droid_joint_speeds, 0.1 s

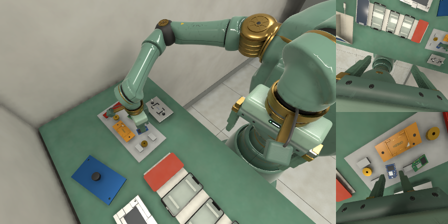R joints 79 70 -78 97 112 -99 72, 484 -420 44, 0 0 -100, -24 -97 0, 38. L joints 136 3 -94 87 161 -110 118, 409 -52 326, 0 0 -100, 0 -100 0, 110. Torso joints 260. Base. Camera 629 -62 657, -37 -44 -82, -72 69 -5

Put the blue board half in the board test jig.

[0.00, 0.00, 0.00, 0.00, 0.00, 0.00, 0.00, 0.68, 0.00, 0.00, 0.00, 0.00, 0.00, 0.00, 0.00, 0.00, 0.000, 0.000, 0.000, 0.00]
